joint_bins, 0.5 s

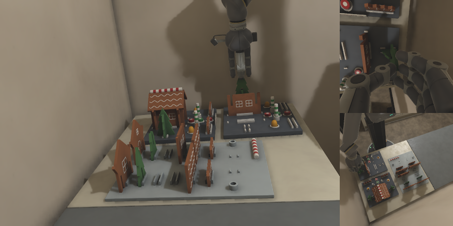R joints 24 39 -23 101 -3 42 38, 471 -429 164, -2 -21 -98, -11 -97 21, 2, tips 0 -12 175, 30 7 176, 0 14 179, -30 5 176. Torso joints 883. Base. Camera 650 856 446, 9 -95 -30, -99 -5 -13

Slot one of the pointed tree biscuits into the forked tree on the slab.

129 132 129 129 131 122 129 0 128 128 128 128 128 128 128 128 128 128 128 128 128 128 128 128
